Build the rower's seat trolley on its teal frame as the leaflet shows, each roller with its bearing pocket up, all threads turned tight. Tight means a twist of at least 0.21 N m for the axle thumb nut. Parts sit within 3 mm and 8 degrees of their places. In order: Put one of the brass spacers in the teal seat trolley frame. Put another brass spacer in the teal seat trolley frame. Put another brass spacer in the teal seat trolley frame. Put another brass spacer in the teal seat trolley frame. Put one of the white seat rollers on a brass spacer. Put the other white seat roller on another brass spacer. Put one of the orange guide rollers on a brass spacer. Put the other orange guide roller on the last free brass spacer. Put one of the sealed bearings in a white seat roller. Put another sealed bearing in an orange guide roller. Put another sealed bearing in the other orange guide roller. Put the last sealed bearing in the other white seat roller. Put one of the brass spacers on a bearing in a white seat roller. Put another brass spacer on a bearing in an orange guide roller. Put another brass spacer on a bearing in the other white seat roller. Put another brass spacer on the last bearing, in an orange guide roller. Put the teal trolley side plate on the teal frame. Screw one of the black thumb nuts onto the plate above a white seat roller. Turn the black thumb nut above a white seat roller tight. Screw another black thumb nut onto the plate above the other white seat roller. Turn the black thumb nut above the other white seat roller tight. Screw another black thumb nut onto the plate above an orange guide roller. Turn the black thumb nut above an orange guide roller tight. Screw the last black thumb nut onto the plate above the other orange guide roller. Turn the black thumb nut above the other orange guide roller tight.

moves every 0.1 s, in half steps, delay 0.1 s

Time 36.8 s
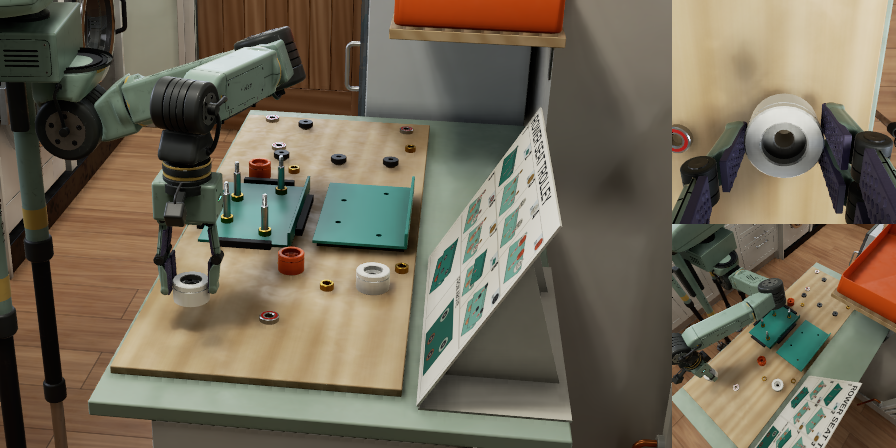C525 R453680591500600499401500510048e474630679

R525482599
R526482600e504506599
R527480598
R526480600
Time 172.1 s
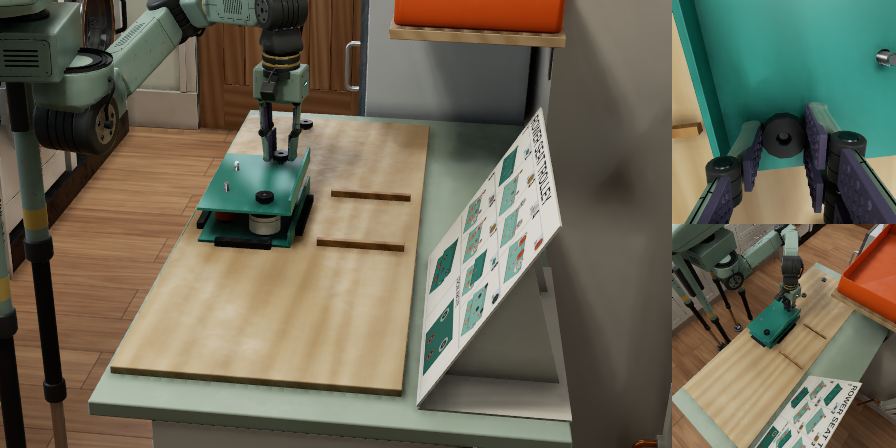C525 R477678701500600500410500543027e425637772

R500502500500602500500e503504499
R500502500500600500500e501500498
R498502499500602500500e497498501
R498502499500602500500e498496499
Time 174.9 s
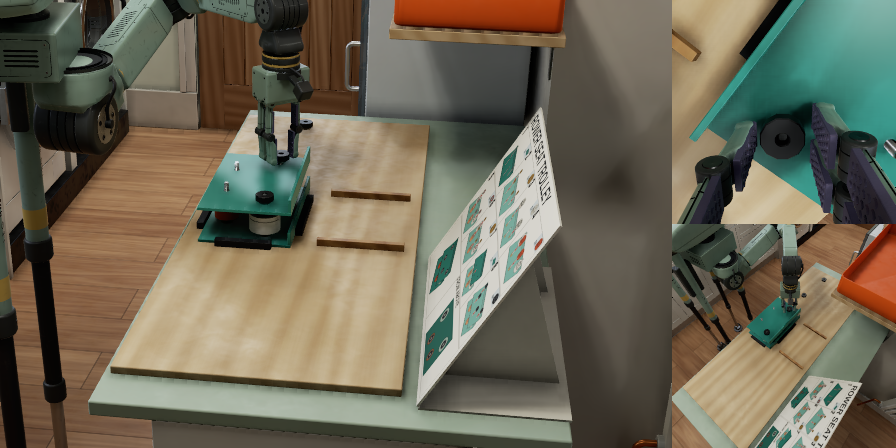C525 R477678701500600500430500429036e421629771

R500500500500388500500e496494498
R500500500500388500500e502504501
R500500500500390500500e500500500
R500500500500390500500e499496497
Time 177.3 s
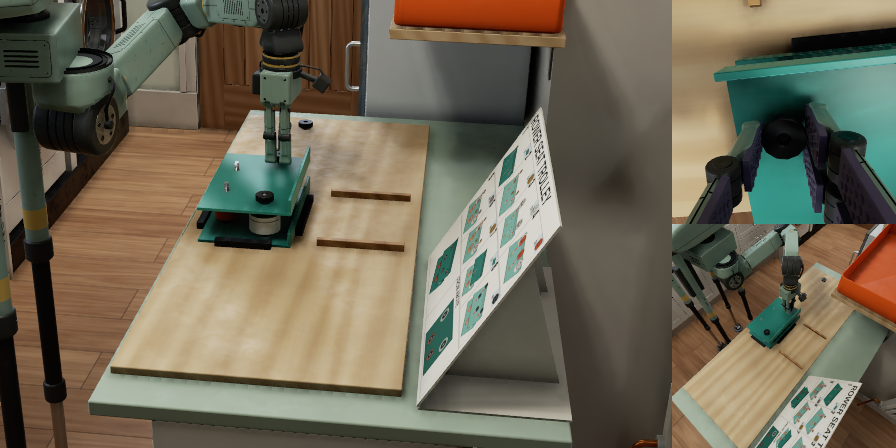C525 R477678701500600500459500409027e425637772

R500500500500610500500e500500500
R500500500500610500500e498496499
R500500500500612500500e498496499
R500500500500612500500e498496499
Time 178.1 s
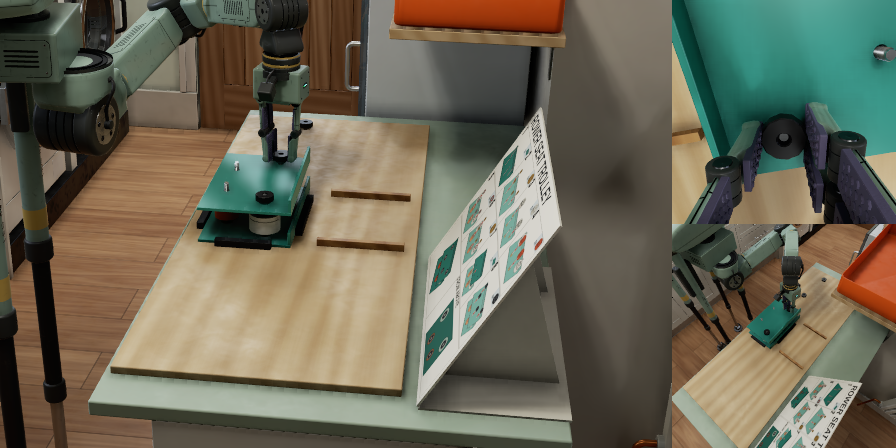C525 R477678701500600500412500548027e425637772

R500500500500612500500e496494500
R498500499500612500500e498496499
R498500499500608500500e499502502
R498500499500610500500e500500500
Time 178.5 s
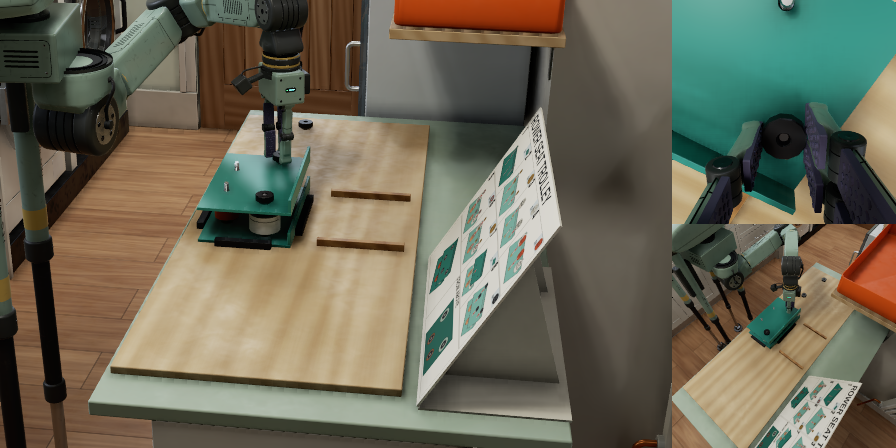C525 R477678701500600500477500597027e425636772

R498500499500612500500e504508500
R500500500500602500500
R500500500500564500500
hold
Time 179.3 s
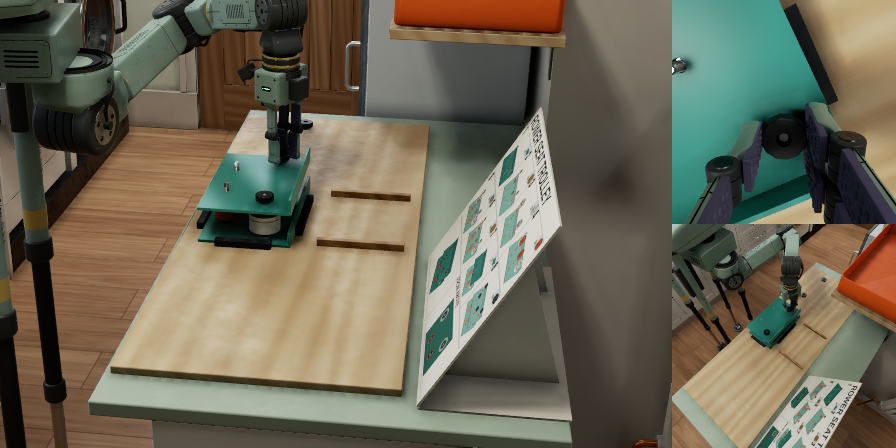C525 R477678701500600500551500586027e426639772

R500500500500392500500
R502500501500390500500e468442488
R500500500500392500500e481466492
R500500500500388500500e490484497
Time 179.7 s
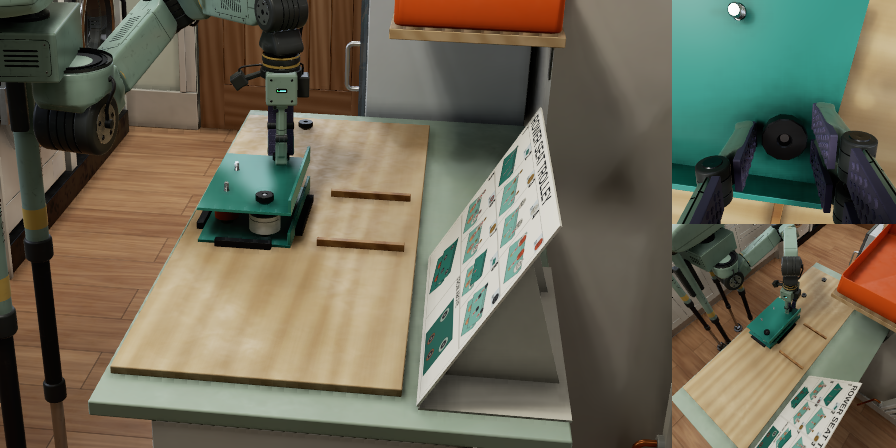C525 R477678701500600501472499596037e421628770

R500500500498390499500e496496500
R500500500500390500500e503508504
R500500500500390500500e507514504
R500500500500390500500e498498499
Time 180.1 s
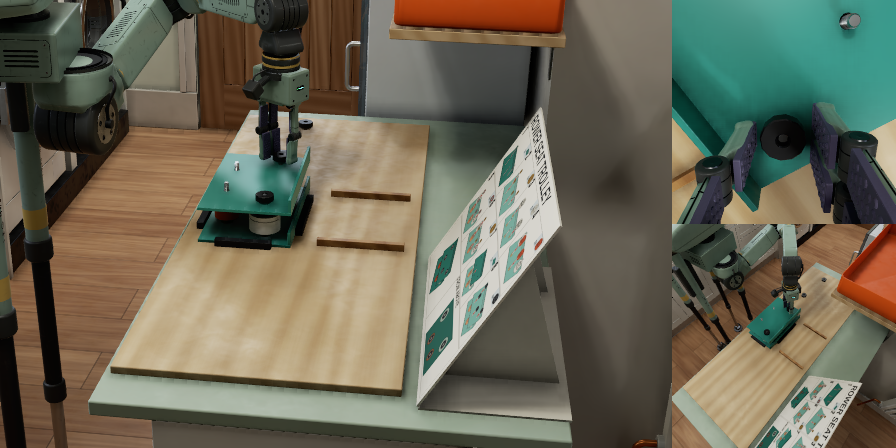C525 R477678701500600500406500535037e421629770

R500500500500390500500e498496499
R500498500501388498500e502504501
R500500500501390498500e498498499
R500500500500390500500e498498499
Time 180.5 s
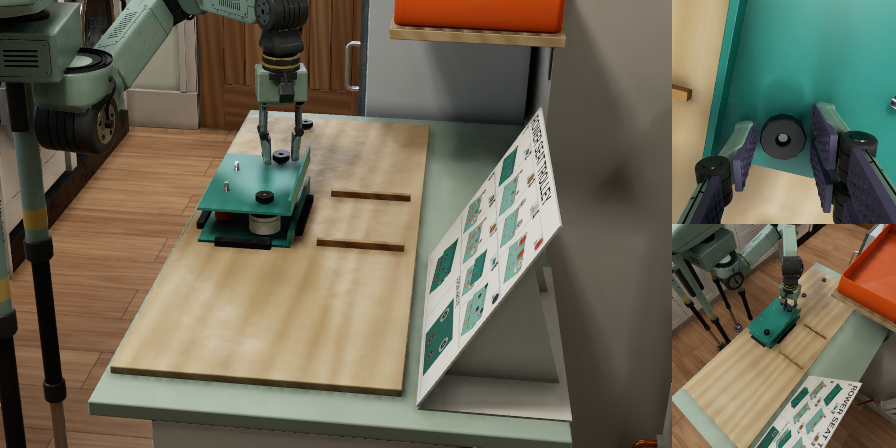C525 R477678701500600500407500463037e420628770

R500500500500390500500e504506502
R500500500500390500500e500498500
R500500500500390500500e500498500
R500500500500392500500e501506503
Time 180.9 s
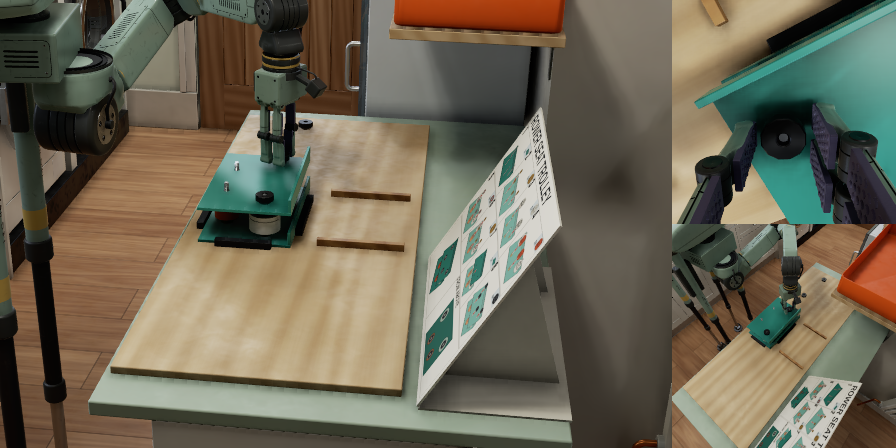C525 R477678701500600500465500406037e420628770

R500500500500390500500e498498499
R500500500500390500500e498496499
R500500500500390500500e501504503
R500500500500388500500e498498499
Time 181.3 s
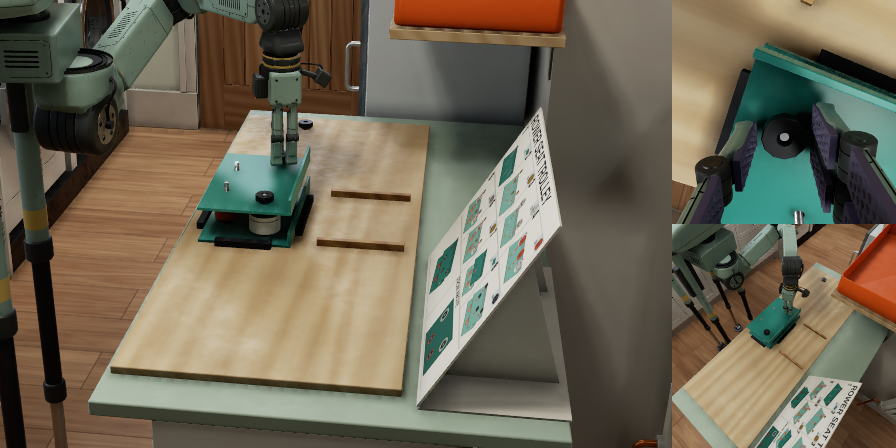C525 R477678701500600500546500411037e420628770

R500500500500390500500e498498499
R500500500501392498500e504506502
R500500500500390500500e498496499
R500500500500398500487
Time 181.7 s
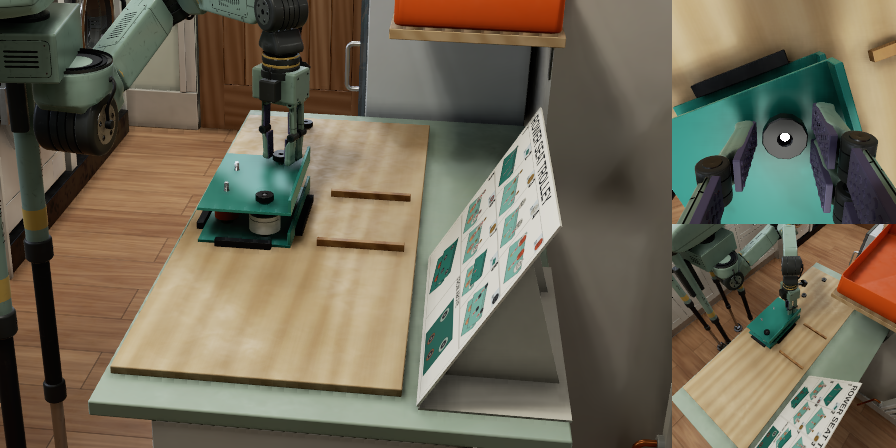C525 R477678701500600500597500474037e420628770

R500500500500438500500
R500500500500488500500
R500500500500544500500e515530510
R500500500500588500500
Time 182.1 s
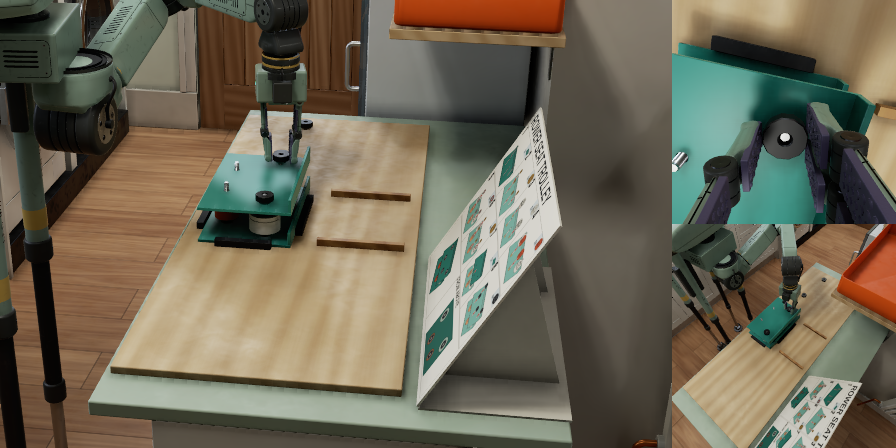C525 R477678701500600500600500505028e419626770

R500500500500606500500
R500500500500612500494
R500500500500610500500e518532505
R500500500500610500500e508516502
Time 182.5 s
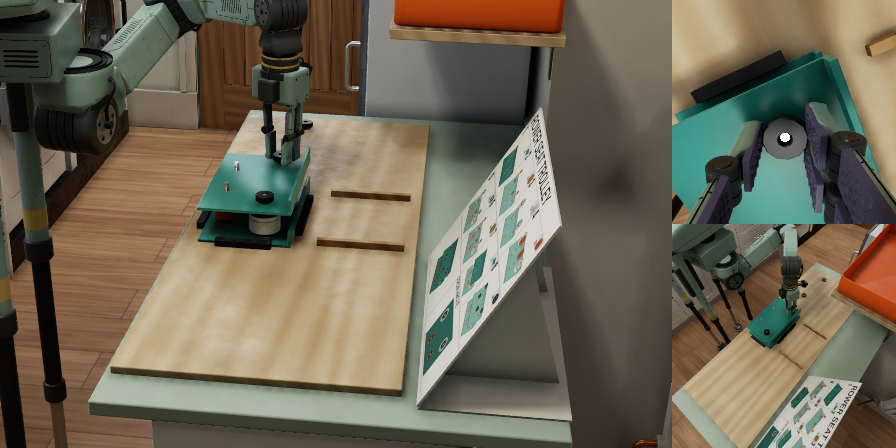C525 R477678701500600500574500432028e425636772

R501500498500610500500e503504499
R501500498499610502500e496490498
R501500498500608500500e497496501
R501500498500610500500e502502501
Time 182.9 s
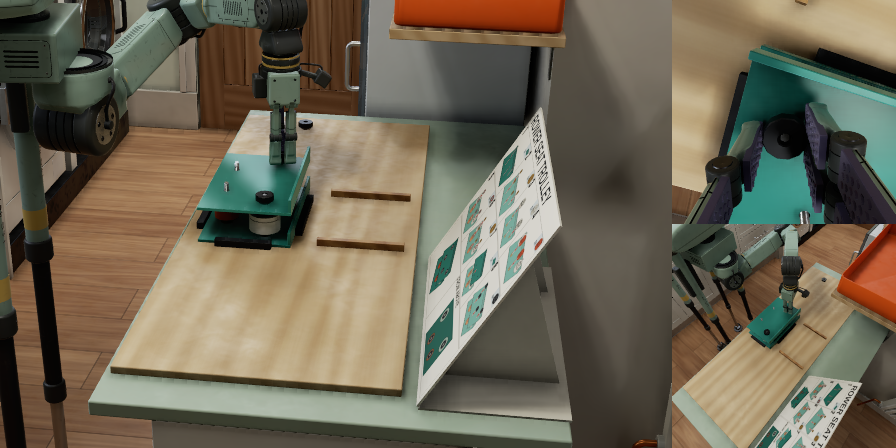C525 R477678701500600500500500400028e425636772

R499500497500610500500e500500500
R499500497500610500500e504506500
R498500499500610500500e500502500
R498500499500612500500e497492496
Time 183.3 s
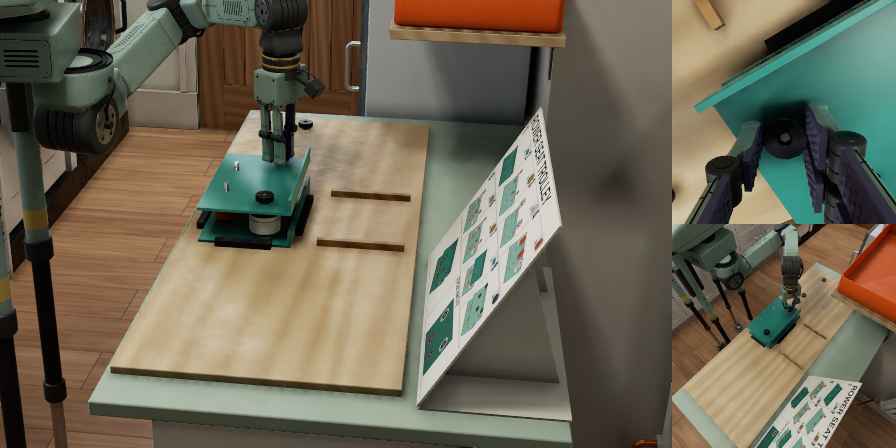C525 R477678701500600500426500432028e425637772

R498500499500612500500e501500498
R498500499500612500500e498496499
R498500499502612501500e503500499
R498500499502610501500e503500499
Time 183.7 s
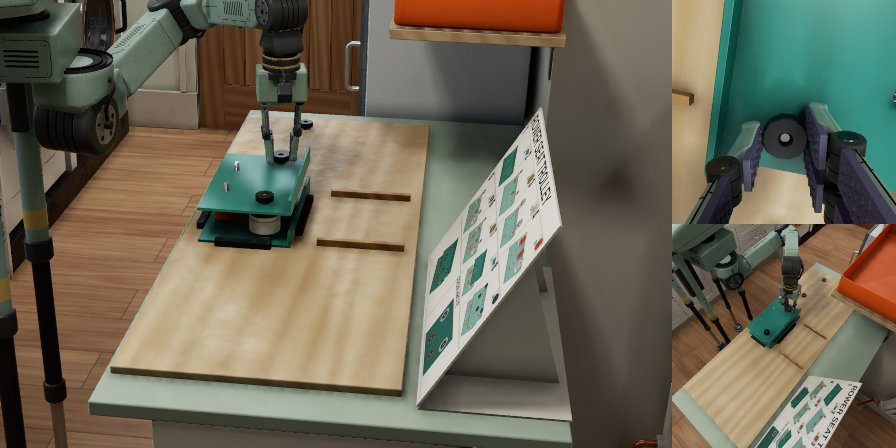C525 R477678701500600500400500509028e425637772

R498500499500612500500e500500500
R498500499499612502500e501498498
R498500499501610503500e501496498
R497500501500610500500e496496500
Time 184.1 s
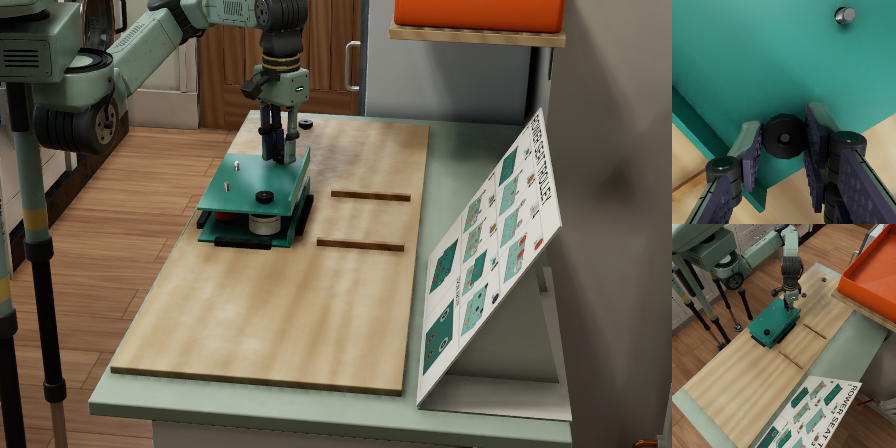C525 R477678701500600500440500580028e425637772

R497500501500612500500e502506501
R497500501502610501500e500498500
R499500502502610501500e506510501
R499500502502602501500
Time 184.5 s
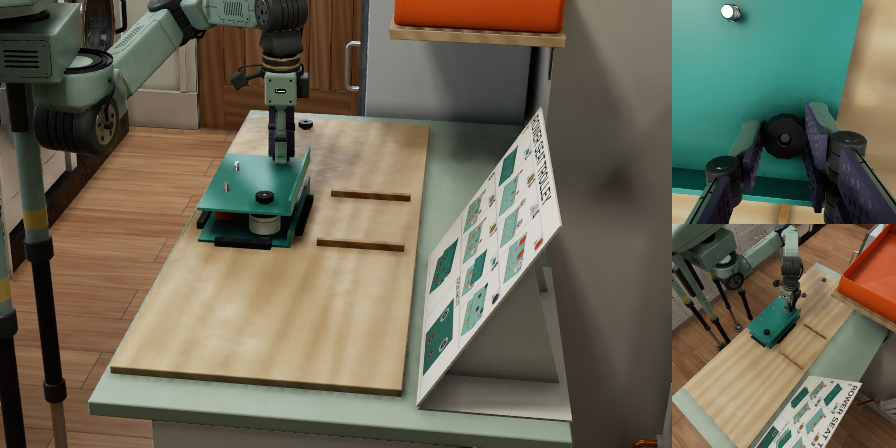C525 R477678700500600500520500598028e425638772

R499500502502562501500
R500500500500524500500
hold
hold
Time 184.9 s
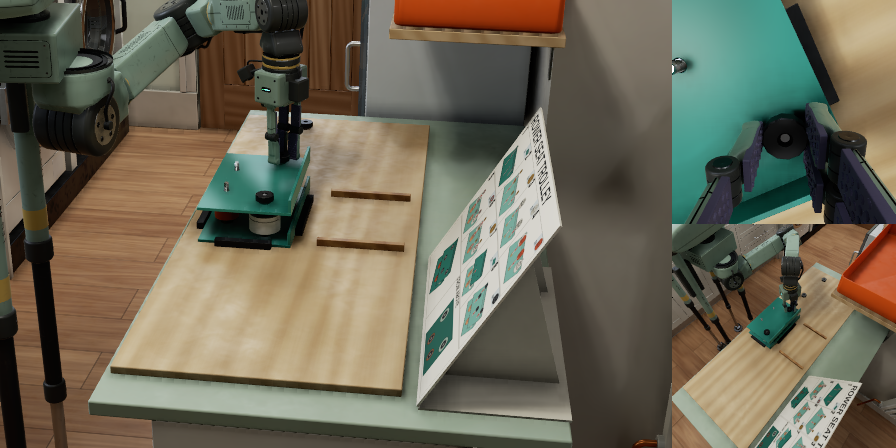C525 R477678700500600500555500583028e428642772

R499500502500454500510
R499500502500408500509e473450495
R500500500500388500500
R500500500500390500500
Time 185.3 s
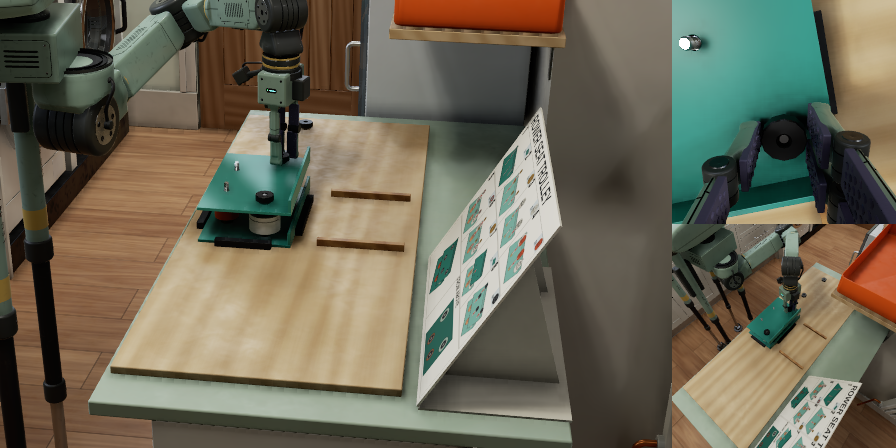C525 R477678701500600500514500599037e423634772

R500500500500390500500e479462493
R500500500500390500500e485474494
R500500500498388499500e494492499
R500498500498388499500e501506503
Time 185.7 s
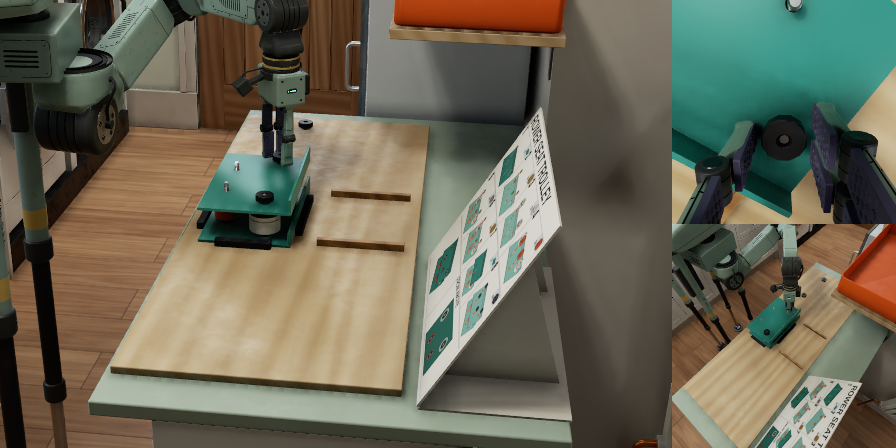C525 R477678701500600500436499577037e420628770

R500500500500388500500e498498499
R500500500500388500500e501500498
R500500500500390500500e504506502
R500500500500388500500e498496499
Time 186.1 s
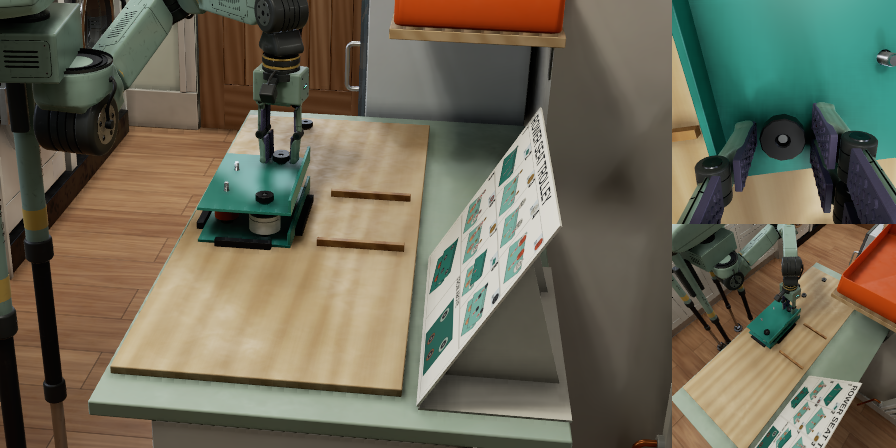C525 R477678701500600500400500504037e420628771

R500500500500390500500e499498497
R500500500501390498500e504508502
R500500500500390500500e500498500
R500500500500390500500e498496499
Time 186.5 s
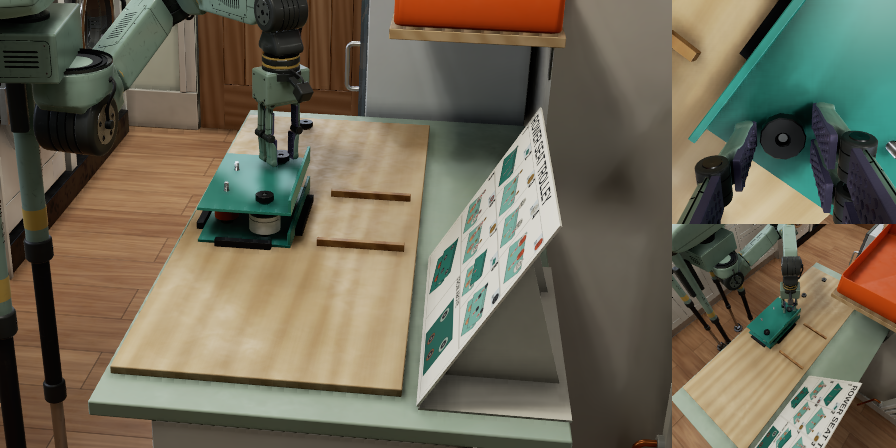C525 R477678701500600500430500428037e420628770

R500500500500392500500e502504501
R500500500500388500500e504506502
R500500500500388500500e502502501
R500500500500388500500e500500500
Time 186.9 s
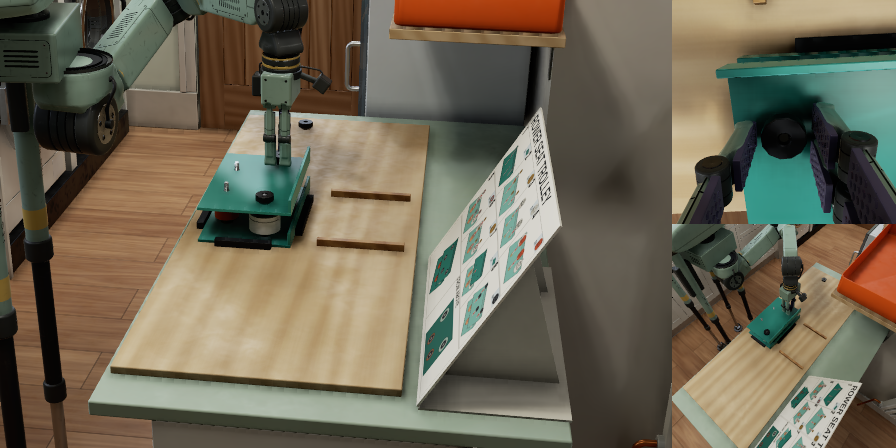C525 R477678701500600500506500400037e420628771

R500500500500390500500e498498499
R500500500500390500500e500500500
R500500500500390500500e502502501
R500500500500390500500e496492498
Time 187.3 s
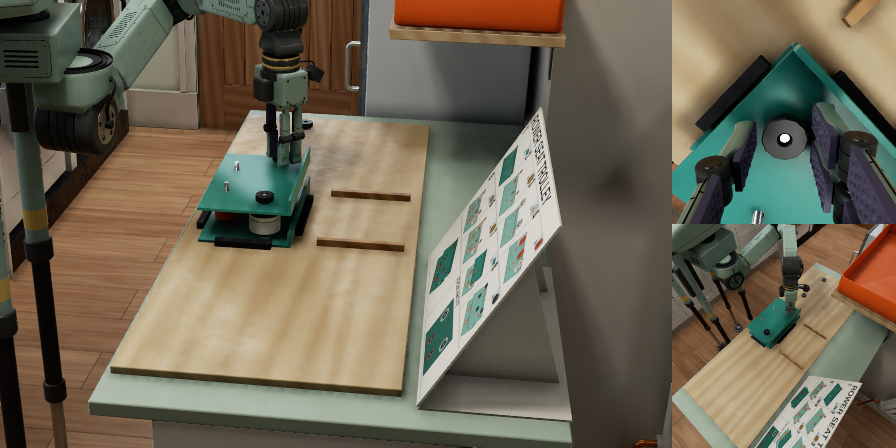C525 R477678701500600500578500437037e420628771

R500500500500390500500e499496497
R500500500500396500487e494488494
R500500500500436500500
R500500500500486500500
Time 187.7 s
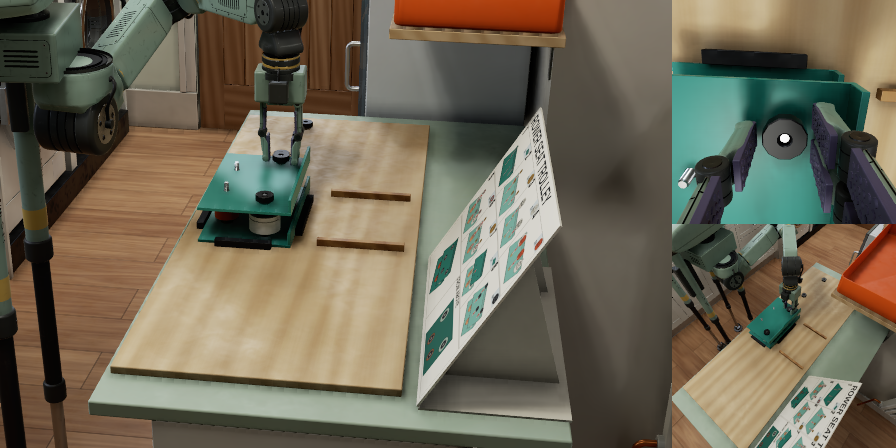C525 R477678701500600500600500509034e419626770

R500500500500544500500
R500500500500590500500
R500500500500608500500e534562513
R501500498500610500494e531554510
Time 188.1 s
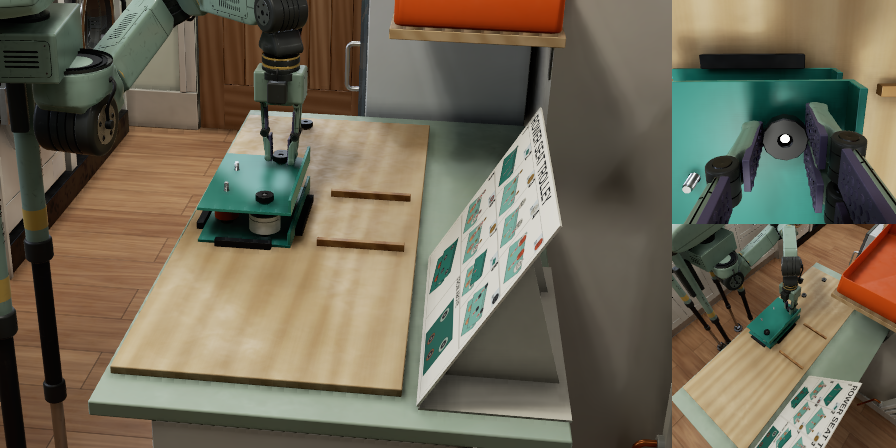C525 R477678701500600500595500469028e423634772

R501500498500612500500e514524503
R501500498500612500500e498496499
R501500498500610500500e498498499
R499500497499610502500e499500502
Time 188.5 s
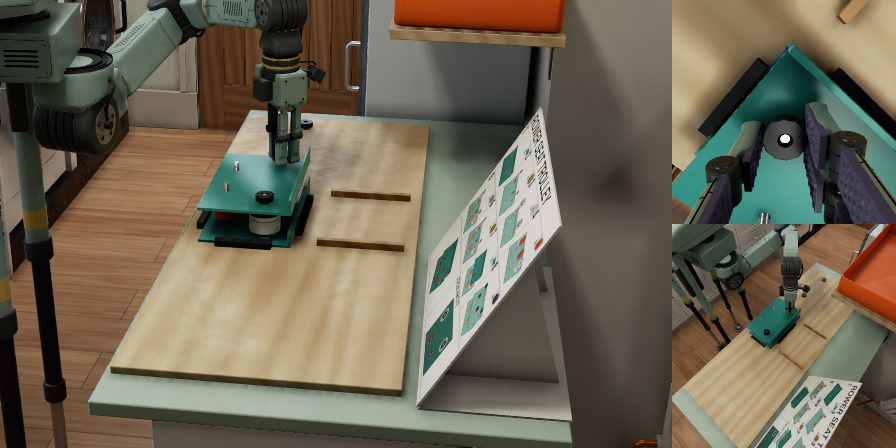C525 R477678701500600500540500408028e425637772

R499500497499608502500e500498500
R498500499500610500500e504506500
R498500499500612500500e500500500
R498500499500608500500e501500498
